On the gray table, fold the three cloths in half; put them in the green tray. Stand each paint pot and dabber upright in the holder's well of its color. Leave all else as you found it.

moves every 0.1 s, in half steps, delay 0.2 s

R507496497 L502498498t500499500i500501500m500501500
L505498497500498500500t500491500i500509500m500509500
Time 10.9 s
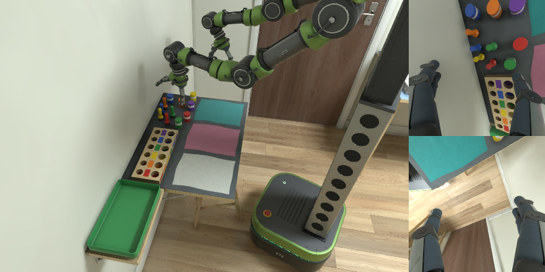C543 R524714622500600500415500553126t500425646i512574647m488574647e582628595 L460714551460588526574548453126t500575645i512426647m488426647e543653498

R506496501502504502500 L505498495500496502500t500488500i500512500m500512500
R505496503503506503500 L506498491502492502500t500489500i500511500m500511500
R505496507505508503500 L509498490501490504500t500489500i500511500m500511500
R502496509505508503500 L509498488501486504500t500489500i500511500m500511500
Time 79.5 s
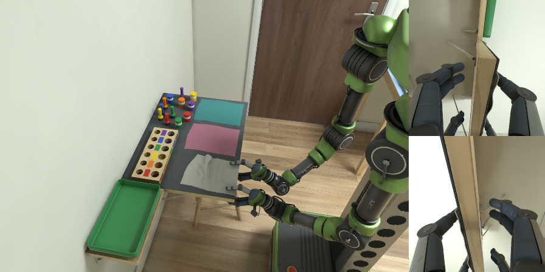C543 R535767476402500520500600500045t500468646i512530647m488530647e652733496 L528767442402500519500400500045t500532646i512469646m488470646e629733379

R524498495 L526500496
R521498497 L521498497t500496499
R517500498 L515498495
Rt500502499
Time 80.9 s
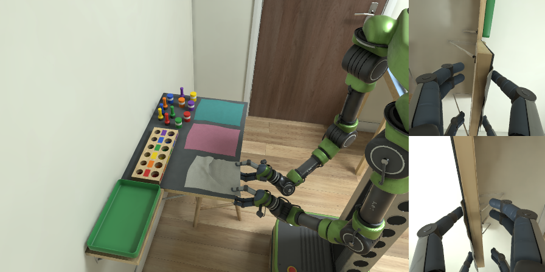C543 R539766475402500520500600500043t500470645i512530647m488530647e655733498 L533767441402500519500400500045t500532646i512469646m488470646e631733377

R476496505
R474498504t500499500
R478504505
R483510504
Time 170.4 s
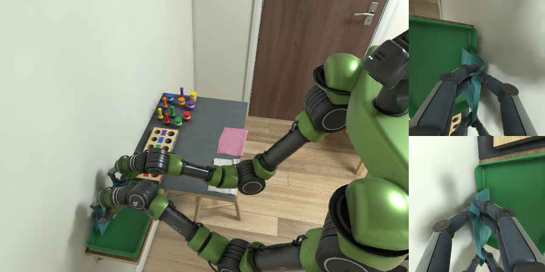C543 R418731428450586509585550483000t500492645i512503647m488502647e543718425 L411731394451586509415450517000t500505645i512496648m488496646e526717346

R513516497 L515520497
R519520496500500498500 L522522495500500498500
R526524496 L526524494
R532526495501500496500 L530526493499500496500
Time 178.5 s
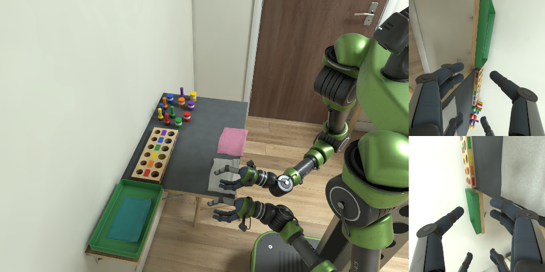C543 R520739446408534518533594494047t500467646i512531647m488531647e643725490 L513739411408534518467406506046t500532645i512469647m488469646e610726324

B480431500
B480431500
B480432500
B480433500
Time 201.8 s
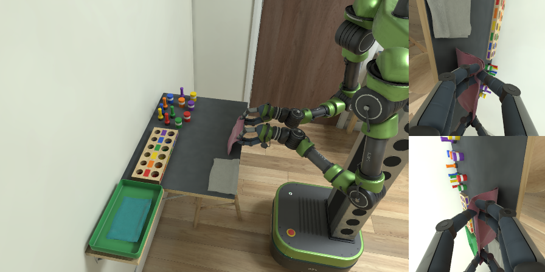C543 R548737531414548517547588490000t500494646i512505648m488504647e682729559 L541737496414549516452413510000t500508645i512496647m488497646e650730416

R446440510496498474500 L446440510496500474500
R446444510495500476500 L446444510495502476500
R449452509497498479500 L451452509494502480500
R455460506498498481500 L457460509496502483500
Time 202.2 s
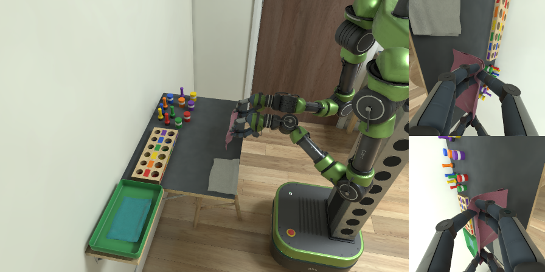C543 R539727533422561515560579488000t500494646i512505647m488504647e672732552 L532727498422561515440421511000t500508645i512496647m488497646e644732427

R464470506497498485500 L465470508497500487500
R474476504498500489500 L472478506498500489500
R485484503 L483486504
L492492500499500496500
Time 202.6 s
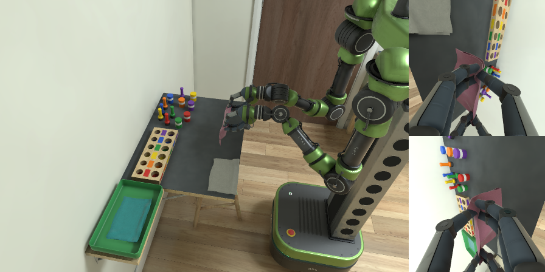C543 R532721534429569514568572487000t500494646i512505647m488504647e659734546 L525721500429569514432428513000t500508645i512496647m488497646e635734437

hold
R500498500
hold
L502498500
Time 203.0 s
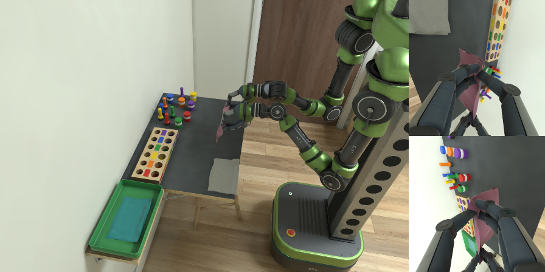C543 R530720534430570514569571487000t500494646i512505647m488504647e655734545 L523720500431571514431429514000t500508645i512496647m488497646e632733440

hold
B501504500
B503510500
B505518500
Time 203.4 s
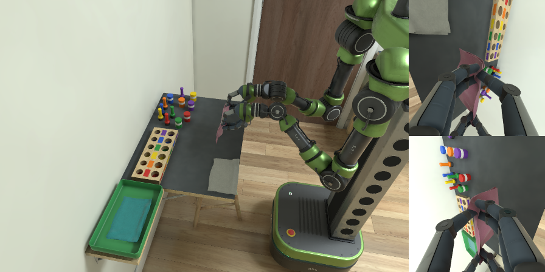C543 R530720534430570514569571486000t500494646i512505647m488504647e654734544 L523720500431571513431429514000t500508645i512496647m488497646e631733439

B508526500
B510534500
B512540501
B513546501
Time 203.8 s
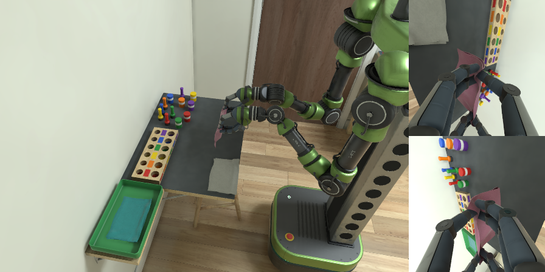C543 R525720524430570514569571486000t500494646i512505647m488504647e649734535 L518720490431571513431429514000t500508645i512496647m488497646e626733430

B515552500
B517557500
B518561501
B519564501
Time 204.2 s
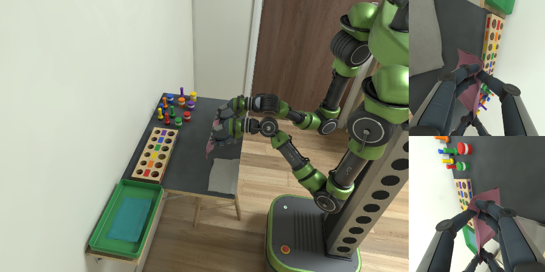C543 R514720504430570513569571487000t500494646i512505647m488504647e639734515 L508720470431571513431429514000t500508645i512496647m488497646e616733409

B520567500
B520568500
B520569501
B520569501
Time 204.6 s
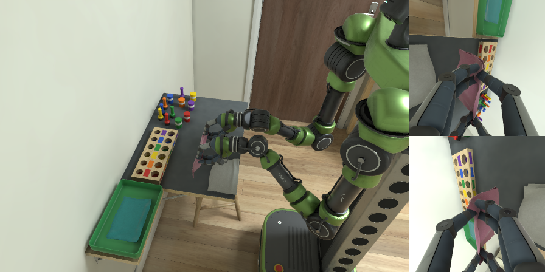C543 R502720481430570513569571487000t500494646i512505647m488504647e628734495 L496720446431571513431429514000t500508645i512496647m488497646e606733390

B520568501
B519565500
B518562500
B517559501
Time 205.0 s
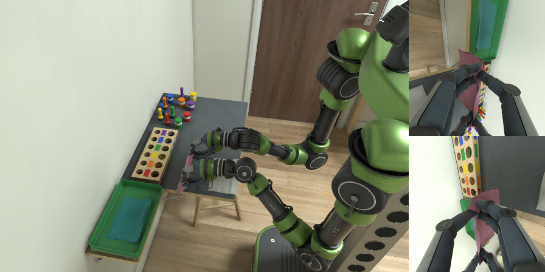C543 R486720450430570513569571487000t500494646i512505647m488504647e611734461 L480720415431571513430429513000t500508645i512496647m488497646e588733356

B516554501
B514549500
B512543500
B511536500
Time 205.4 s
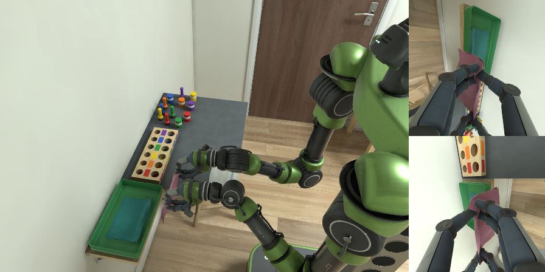C543 R475720427430570513569571487000t500494646i512505647m488504647e600734439 L469720393431571513430429513000t500508645i512496647m488497646e577733334

B509529500
B506521500
B504513501
B502506501
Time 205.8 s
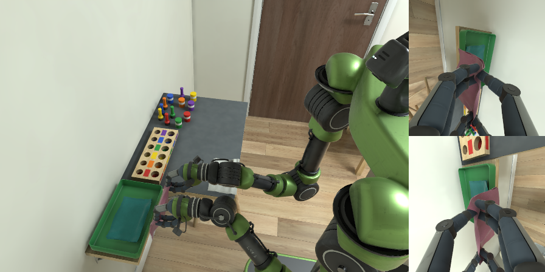C543 R469720416430570513569571487000t500494646i512505647m488504647e594734429 L463720382431571513430429513000t500508645i512496647m488497646e572733324

hold
hold
hold
hold
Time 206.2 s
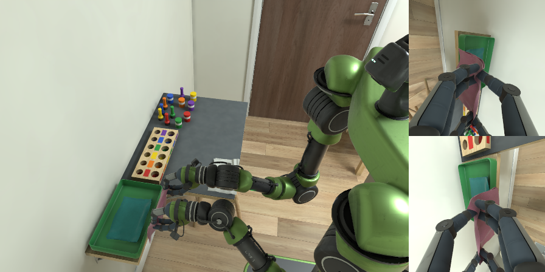C543 R468720414430570513569571487000t500494646i512505647m488504647e593734426 L462720380431571513430429513000t500508645i512496647m488497646e571733320

hold
hold
hold
hold
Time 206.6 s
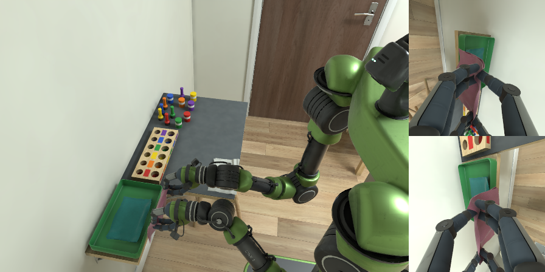C543 R468720414430570513569571487000t500494646i512505647m488504647e592734426 L462720380431571513430429513000t500508645i512496647m488497646e570733320

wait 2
R495498503 L493498503
R486496507500500498500 L487496505500500498500
R475494511498500498500 L475494511
R464492514499500496500 L464492514499500496500
R452492520499502494500 L453492518499500494500
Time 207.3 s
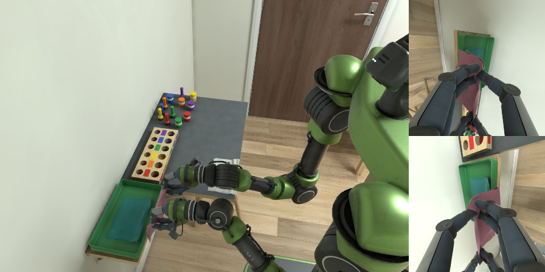C543 R467719415431571513570571487000t500494646i512505647m488504647e592734426 L461720380431571513430430513000t500508645i512496647m488497646e570733321

R442492522499502494500 L442492522499500494500
R433494524498502491500 L431494523498500491500
R424494526498500491500 L424494526498502491500
R419496524498500489500 L419494523498502491500
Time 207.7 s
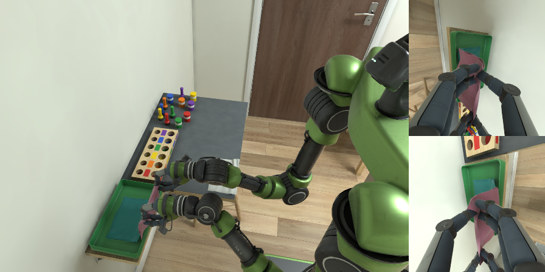C543 R459719418433573513572568486000t500494646i512505647m488504647e583733424 L453719383433573513428432514000t500508645i512496647m488497646e563733326

R417498522498500489500 L415498522498500489500
R415502520497500487500 L414502517499500487500
R416504518497500487500 L414506517497500487500
R418508516497500487500 L416510516497500487500
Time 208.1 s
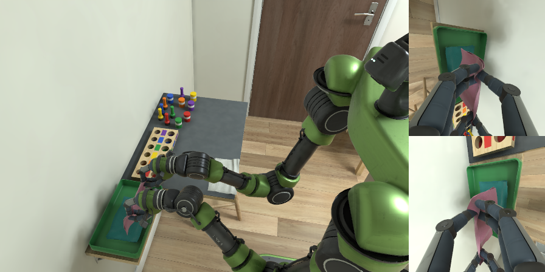C543 R445719422438577512576563485000t500494646i512505647m488504647e569730423 L439719387438577512424437515000t500508645i512496647m488497646e551729334

R421514515497500487500 L421512515497500487500
R429518515497500487500 L427516512499500487500
R435520514498500489500 L436520512498500489500
R446524510498500491500 L444524510498500491500
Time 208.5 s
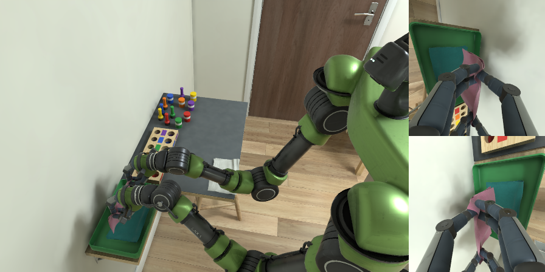C543 R432721424444582511581557484000t500494646i512505647m488504647e555725422 L425721390444582510419443516000t500508645i512496647m488497646e538724340

R455526508499500494500 L455526508500500492500
R466526507499500494500 L464526506499500494500
R472524506499500496500 L472524504
R478522505 L479522503498500498500
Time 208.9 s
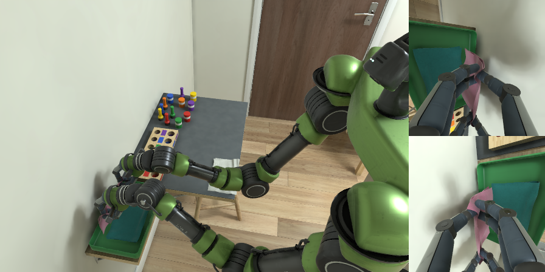C543 R422726426449585510584552484000t500494646i512505647m488504647e545720423 L415726392449586510416448516000t500508645i512496647m488497646e528718344

R485518503498500498500 L485518503500500498500
R494514501 L492514500500500498500
R500512500 L500514498
R507514497 L509516498
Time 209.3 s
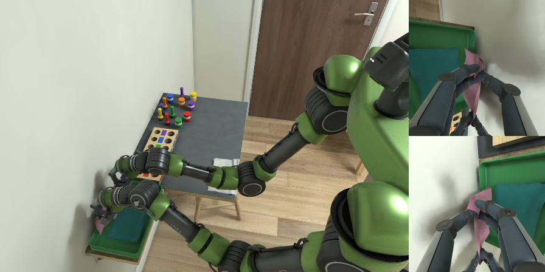C543 R419729427451586509585550483000t500494646i512505647m488504647e543718423 L412729393451586510415450517000t500508645i512496647m488497646e526717344

R513518497 L513518497
R519522496 L519520496
R524524495500500498500 L524522495498500498500
R530524495 L530524495
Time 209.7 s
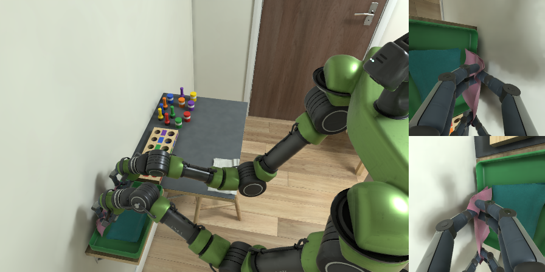C543 R420732427451587509585550483000t500495646i512505647m488504647e544719423 L413732392451587510415450516000t500508645i512496647m488497646e527717344

R534524493499500496500 L534526493499500496500
R536524494499500494500 L537526492499500494500
R536524494499500494500 L537526492499500494500
R536528494499500494500 L537528492499500494500
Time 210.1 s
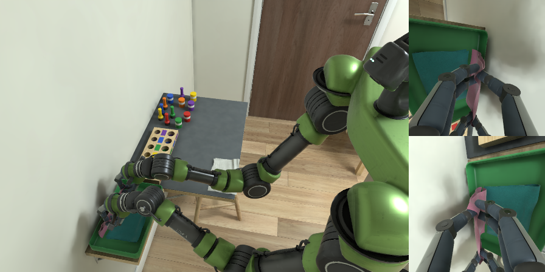C543 R425736426453588509586548483000t500495646i512505647m488504647e549722423 L418737391453588509414452517000t500508645i512496647m488497646e532720342

R534530493499500494500 L534528493499500494500
R534532493499500494500 L532530493
R532532493 L532530493499500496500
R532530495499500496500 L530530493499500496500
